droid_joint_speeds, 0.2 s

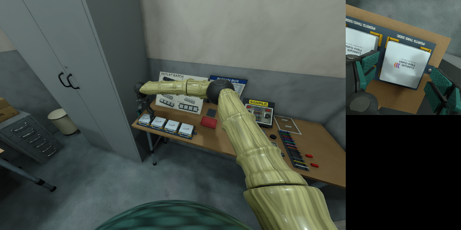R joints 97 4 74 72 102 78 -93, 816 192 857, 0 0 -100, 36 93 0, 96. Torso joints 577. Base. Camera 136 -2 1435, 76 -2 -65, -2 -100 0

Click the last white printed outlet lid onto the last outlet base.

[0.19, 0.03, 0.12, 0.02, 0.14, 0.19, -0.02, 0.14, 0.000, 0.000, 0.000, 0.00]
